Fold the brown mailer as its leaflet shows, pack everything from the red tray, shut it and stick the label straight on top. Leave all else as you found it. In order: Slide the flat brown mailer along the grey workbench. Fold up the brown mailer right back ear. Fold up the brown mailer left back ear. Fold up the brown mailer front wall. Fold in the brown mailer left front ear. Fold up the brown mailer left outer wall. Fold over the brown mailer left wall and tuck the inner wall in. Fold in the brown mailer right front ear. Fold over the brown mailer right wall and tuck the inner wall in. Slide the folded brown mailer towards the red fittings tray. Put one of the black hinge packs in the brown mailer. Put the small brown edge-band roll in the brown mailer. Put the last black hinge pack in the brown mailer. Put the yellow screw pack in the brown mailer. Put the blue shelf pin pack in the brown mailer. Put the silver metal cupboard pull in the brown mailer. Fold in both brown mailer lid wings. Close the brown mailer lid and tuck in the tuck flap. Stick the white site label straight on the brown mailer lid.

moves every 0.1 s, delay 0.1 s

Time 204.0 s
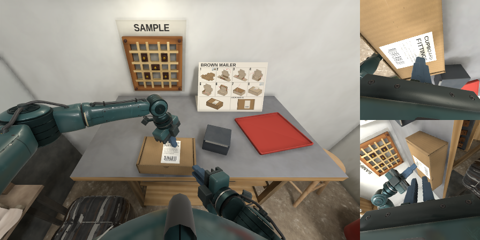C543 R512612311457541580498588453012e592610221 L495624345526597499552487585000e418557308 E500542

L499510498
L500497500
L500487498
L500483489
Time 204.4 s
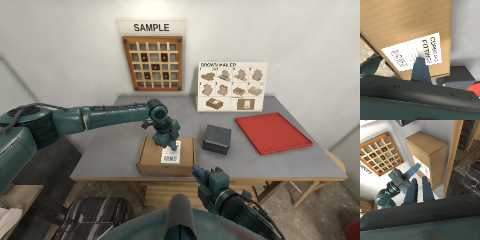C543 R512612311457541580498588453012e592610221 L495626344526597498552488585000e417558308 E500542

L499487479
L498496478
L499504481
L499511489
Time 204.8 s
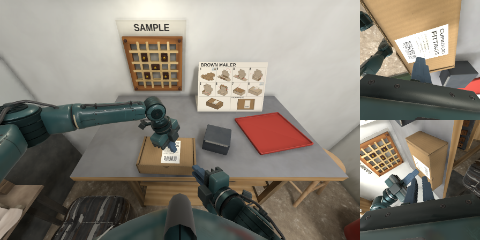C543 R512612311457541580498588453012e592610221 L494621337526597499552487585000e413556307 E500542

L500515496
L500515500e502504500
L500512500
L500506500
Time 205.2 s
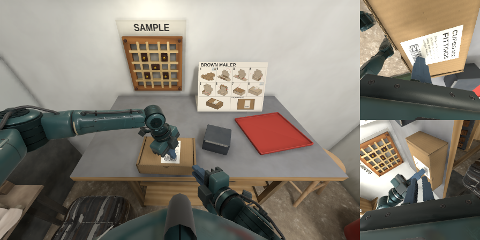C543 R512612311457541580498588453012e592610221 L494627334526597498552488585000e413558306 E500542

L500505500
hold
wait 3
R501500501
hold
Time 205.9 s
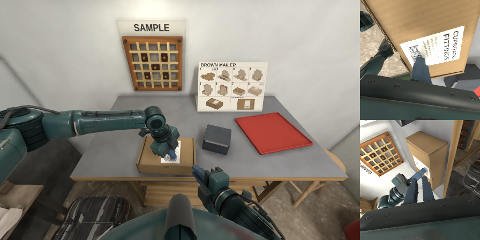C543 R512612311457541580498588453012e592610221 L494627334526597499552488585000e413558306 E500542

hold
R500501501
hold
R500500501500500500509 L500503500
L500492500
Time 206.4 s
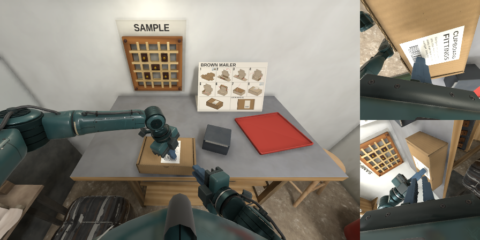C543 R513612311457541580498588453012e592610221 L494627334526597499552488585000e413558306 E500542

R500500501500500500516 L498479501500500500512
R500500500 L491471502
R500500499500500500511 L484471503500500500523
L479477505
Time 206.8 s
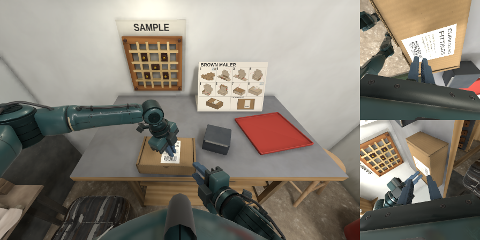C543 R513612311457541580498588453032e592610221 L492619334526597499552487585012e410555306 E500542

R500500500500500500511 L478482506500500500519
L478485505
R500500500500500500511 L477485505500500500518e485489492
L477485505
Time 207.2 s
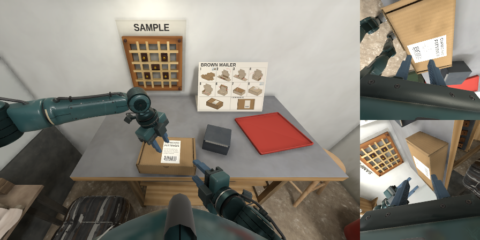C543 R513612311457541580498588453051e592610221 L483611336526597499552487585040e403550302 E500542

R500501500500500500510 L477485505499500500518
L477485505
R500500500500500500511 L477485505500500500519
L477485505
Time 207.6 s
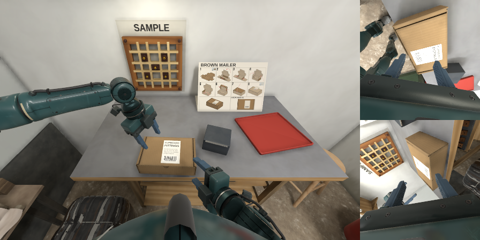C543 R513612311457541580498588453070e592609221 L473604339526597498552488585067e396547298 E500542

L479486505
L487491503
hold
hold
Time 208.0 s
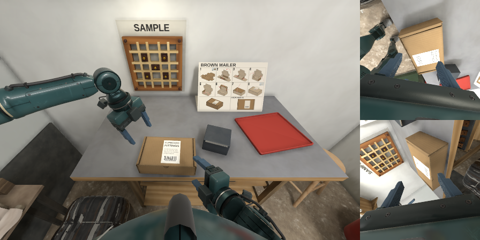C543 R513612311457541580498588453080e592609221 L465598340526597499552487585080e391545295 E500542

hold
hold
hold
hold
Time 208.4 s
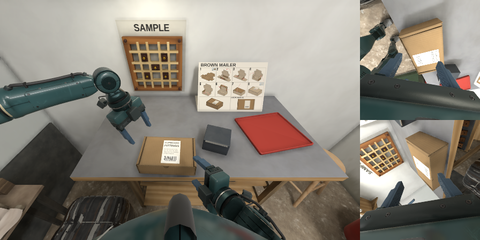C543 R513612311457541580498588453080e592609221 L465598340526597499552487585080e391545295 E500542

hold
hold
hold
hold
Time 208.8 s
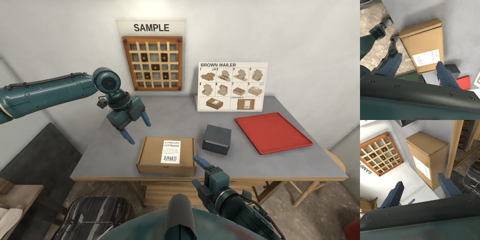C543 R513612311457541580498588453080e592609221 L465598340526597499552487585080e391545295 E500542

hold
hold
hold
hold
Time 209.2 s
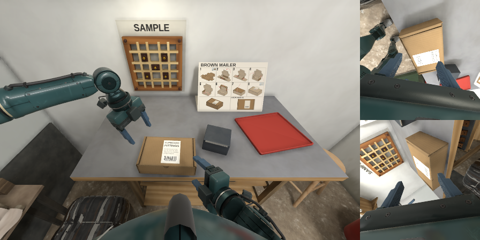C543 R513612311457541580498588453080e592609221 L465598340526597499552487585080e391545295 E500542

done
